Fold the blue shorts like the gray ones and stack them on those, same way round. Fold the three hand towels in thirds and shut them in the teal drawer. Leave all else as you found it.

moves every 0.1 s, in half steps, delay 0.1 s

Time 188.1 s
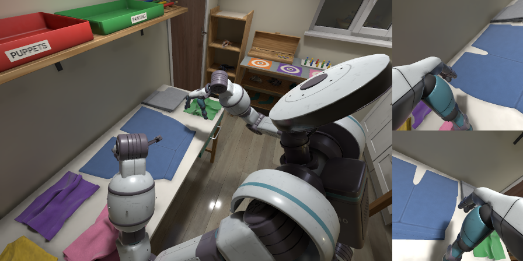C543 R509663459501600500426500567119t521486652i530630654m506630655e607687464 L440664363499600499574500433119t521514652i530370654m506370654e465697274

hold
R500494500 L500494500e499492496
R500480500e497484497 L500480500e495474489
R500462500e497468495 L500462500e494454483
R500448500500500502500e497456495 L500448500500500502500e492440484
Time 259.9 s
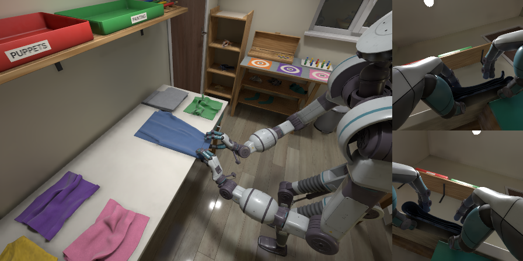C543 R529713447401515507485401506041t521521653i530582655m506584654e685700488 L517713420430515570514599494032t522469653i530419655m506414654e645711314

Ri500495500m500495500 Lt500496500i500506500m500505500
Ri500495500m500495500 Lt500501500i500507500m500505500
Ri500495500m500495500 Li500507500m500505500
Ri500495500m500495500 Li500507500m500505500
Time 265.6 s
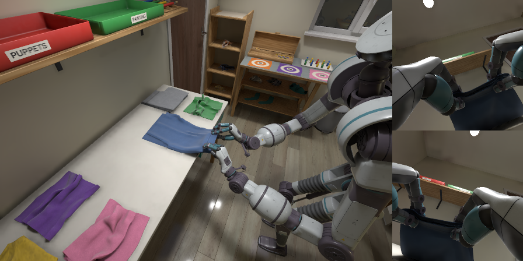C543 R538687443402517507484402508000t522538653i529557653m504556652e697699489 L526687416430517569516598492000t520462654i529442653m504442653e654709305

R516446496 L512446491
R516446496 L512446491
R514444497 L512446491
R516446496 L510446491
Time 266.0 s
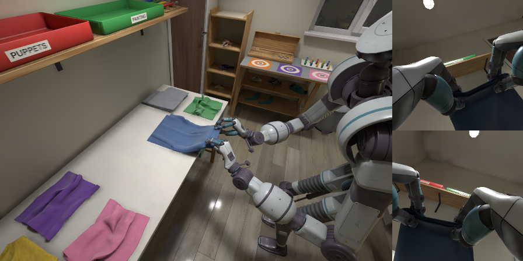C543 R540676441402517507484402508000t522538653i529557653m504556652e699699488 L529676415430517569517598492000t520462654i529442653m504442653e655708303

R514444497e513504486 L510444491
R514444497 L510446491
R512442499 L510446491
R512444499 L509446494
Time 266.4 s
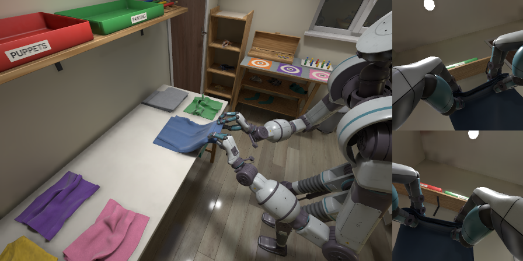C543 R542666440402517507484402508000t522538653i529558653m505556652e701700486 L531666414430517570517598492000t521462654i529442654m504442653e655707302

R512444499 L507442494
R512446499 L507446494
R510456498 L506456492
R508468500 L505470495
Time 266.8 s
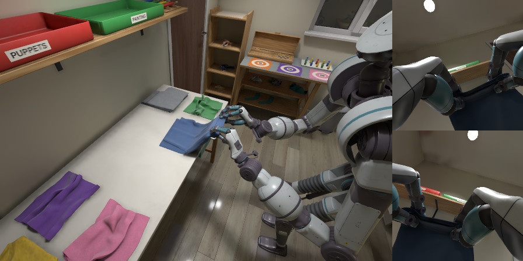C543 R544655440402517507484402508000t522538653i529558653m505556652e701701483 L533654413430517570517598492000t521462654i529442654m504442653e653707301

R504482501 L503482495
R503492503
hold
hold
hold
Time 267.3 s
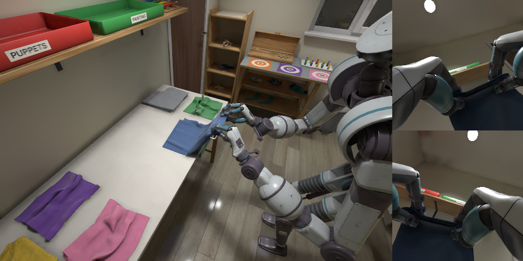C543 R545652439402516507484402508000t522538653i529558653m505556652e701702483 L533652413430517570516598492000t521462654i529441654m504442653e653707301

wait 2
R504492501502500501500 L501494496501500504500
R508486498503500505500 L503488495501500506500
R512480497504500509500 L507484494502500510500
R513476495505500511500 L511478493505498511500
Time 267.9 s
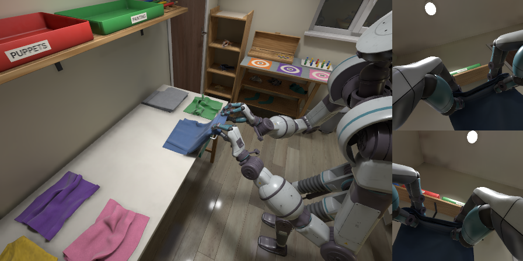C543 R545651439401514507486401507000t522538653i529558653m505556652e701701483 L534651413430515570514599493000t521462654i529441654m504442653e653707301

R515474494505500511500 L513476495505498511500
R515472494507500511500 L513476495505500511500
R515474494507500513500 L511476495505500513500
R513474493505500513500 L511476495505500513500
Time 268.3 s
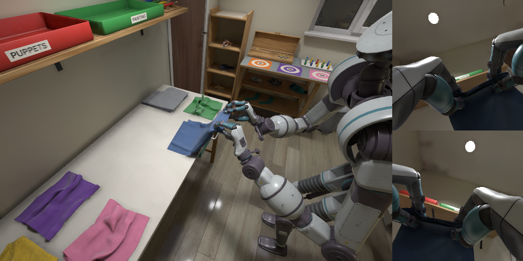C543 R548645438401506508494400503000t522538653i529558653m505556652e701701485 L536646412429507570506600497000t521462654i529441654m504442653e654708302

R509480496504500509500 L507480496504500509500
R507484496503500505500 L505486497504500507500
R504492499503500503500
R502496500 L502498500
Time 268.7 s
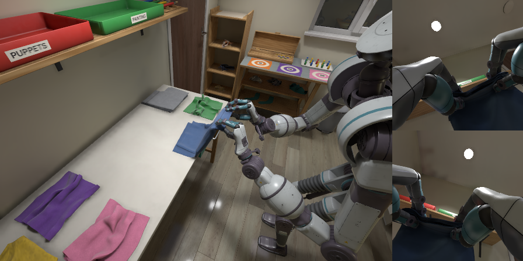C543 R550641437400500508500400500000t522538653i529558653m505556652e699700487 L538642411428500570500600500000t521462654i529441654m504442653e654708303

hold
hold
hold
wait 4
R491500504497500495500 L490500502497500495500
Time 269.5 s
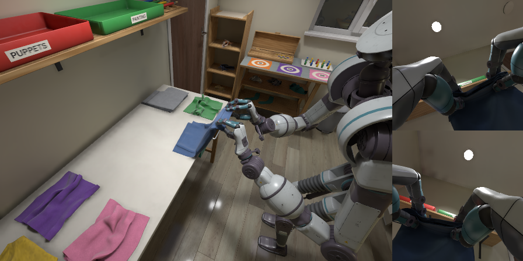C543 R550641437400500508500400499000t522538653i529558653m505556652e699700487 L538642411428500570500600500000t521462654i529441654m504442653e654708303

R480500511495500489500 L479500507493500489500
R467502517491500482500 L468500512491500482500
R461504518490500478500 L461504516490500478500
R459504519490500476500 L457506519489500474500
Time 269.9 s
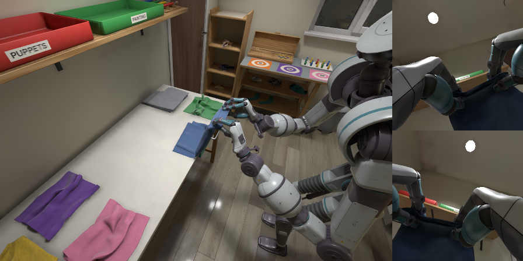C543 R543643440401512508488401505000t522538653i529558653m505556652e697703481 L532643414429512570511599494000t521462654i529441654m504442653e647708304

R460506521489500474500 L455508520489500474500
R458510521489500474500 L457510519487500474500
R458512521489500474500 L457512519487500474500
R459514519489500474500 L457514517487500474500
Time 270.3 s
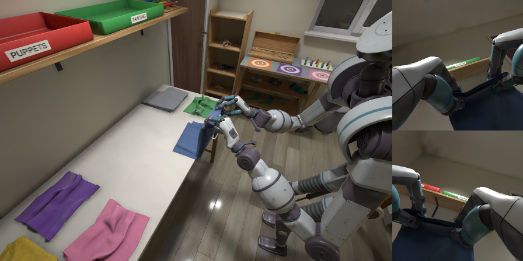C543 R535645444405530506471405513000t522538653i529558653m505556652e687700488 L523646418433530568529595487000t520462654i529442654m504442653e636709306

R459518519489500472500 L459518517487500474500
R461524516489500472500 L459522517487500474500
R461526518489500472500e448468546 L459526519487498474500e442494515
R459530519489500474500e451468541 L459530519487498474500e444494514
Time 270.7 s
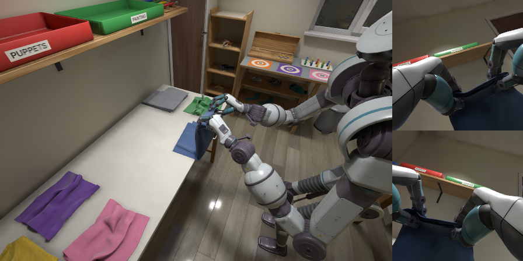C543 R528650447411545503457412520000t522538653i529558653m505556652e679696495 L516650421439545565544588480000t520462654i529442653m504442653e627708308

R459534519489500474500 L459534519489500474500e444492514
R459538519489500474500 L459536517489500474500e446490516
R461536518489500474500 L459538517487500474500e446490516
R461536518489500474500 L461536516488500476500
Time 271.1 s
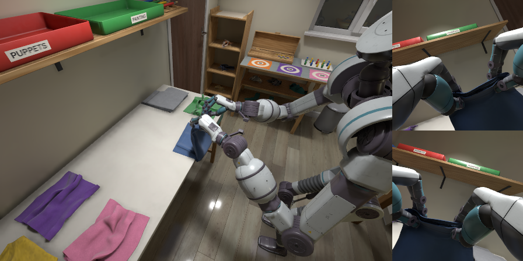C543 R518659451422562499440425528000t521538653i529558653m505556652e667689503 L506659425450562560561575473000t520462654i529442653m504442653e613706313

R461538518489498472500 L461540518487500474500m503509495
R461538518489500474500 L461538518487500474500
R462536520487500474500 L459536519487500474500
R461536516487500474500 L461536516487500474500m501510494
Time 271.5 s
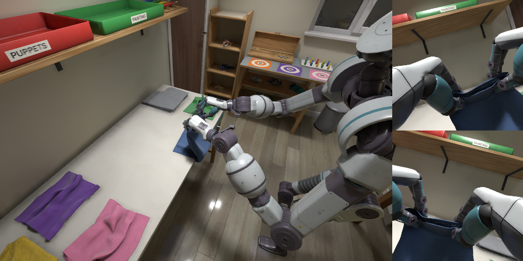C543 R511668455434575493428440534000t521538653i529558653m505556652e659684506 L499668429463575554573560467000t520462654i529442653m507442653e602703317

R461532518489500474500e453468518 L461534516488500476500
R463534518489500474500 L461532516488500476500
R462532520489500474500 L463532518489500474500
R463532518489498474500 L463532518489500474500
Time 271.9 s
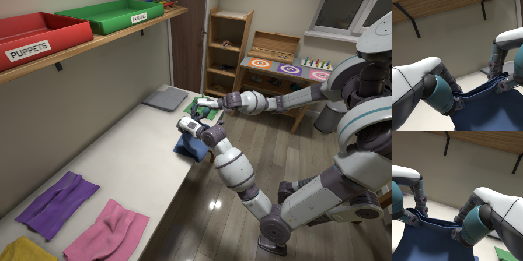C543 R503676458449585486418457538000t521538653i529558653m505556652e649679508 L491676432477585548582543463000t520462654i529442653m507442653e591699323

R463530518489498474500 L463532518487500474500
R463530518488500476500 L463530518488500476500
R463530516488500476500 L463532516488500476500
R463532518489500474500 L463534516487500474500
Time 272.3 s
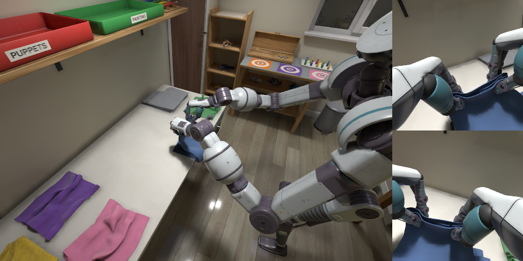C543 R496683462465591478412476541000t521538653i529558653m505556652e640674508 L484683435493591540588524460000t520462654i529442653m507442653e581694330

R463530518489500474500e450472496 L463532518489500474500
R463532518490500476500e451472494 L463534518490500476500
R463536518490500476500e452476490 L463536516488500476500
R463536516490500476500e449476484 L463536516488500476500
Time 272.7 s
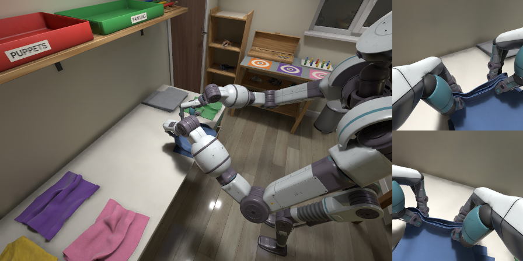C543 R490689465480594472409493542000t521538653i529558653m505556652e632670507 L478690438508594534591507459000t520462654i529442653m507442653e574689336

R463538516490500476500 L463540516488500476500
R463540518490500476500 L465542515488500478500
R465542517490500478500 L465540515488500478500
R472534513492502484500 L472534513492500484500e466464527
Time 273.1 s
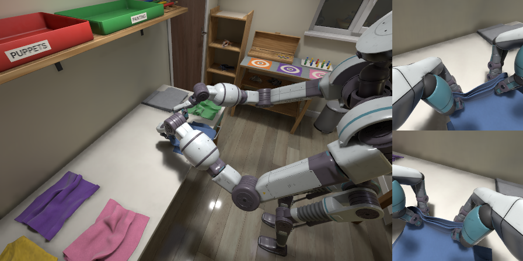C543 R483699468499593463410515541000t521538653i529558653m505556652e618664501 L470699441527593525590485459000t520462654i529442653m507442653e563680347

R480524509495502489500 L482524511495500489500e472470511
L490512502
R498502500
hold
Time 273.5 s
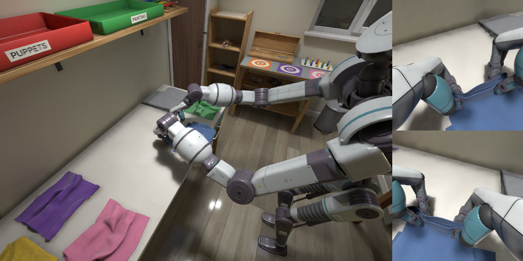C543 R480702469503592461411521541000t521538653i529558653m505556652e615662499 L468703443532592523589479459000t520462654i529442653m507442653e559676348

hold
R499500502
Rt504532488i499483491m502495497 Lt505463486i499518491m500507495
R496500501t502520495i500498498m501504500 L498500500t503476494i500501499m499498499
